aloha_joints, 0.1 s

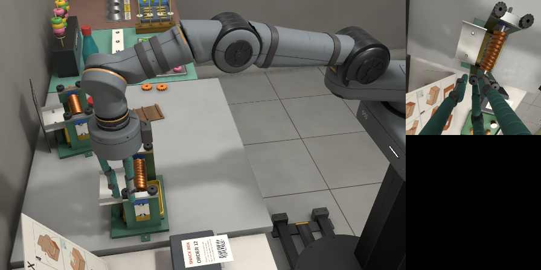R joints 14 -21 68 39 -25 86 -170, 721 20 143, 0 0 -100, -48 -88 0, 28. Torso joints 761. Base. Camera 650 662 821, -12 -76 -64, -99 16 0
[0.245, -0.359, 1.190, 0.684, -0.440, 1.508, -2.970, 0.22, 0.761, 0.000, 0.000, 0.000]

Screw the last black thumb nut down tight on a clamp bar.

[0.246, -0.359, 1.190, 0.684, -0.440, 1.508, -2.962, 0.15, 0.761, 0.000, 0.000, 0.000]
